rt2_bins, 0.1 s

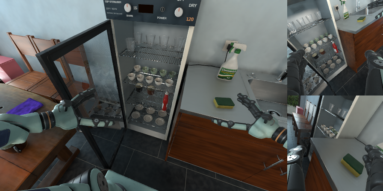R 571 -230 489, 65 72 -23, 75 -57 34, 152, tips 0 -92 177, 15 90 178, -15 90 178. L 342 339 534, 83 -42 -36, -52 -83 -23, 152, tips 0 92 177, 15 -91 178, -15 -91 178. Camera 49 28 952, 70 25 -68, 33 -94 0

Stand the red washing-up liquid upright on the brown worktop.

0 128 128 121 128 128 128 0 128 128 128 128 128 128 128 128 128 128 128 121 128 128 128 0 128 128 128 128 128 128 128 128 128
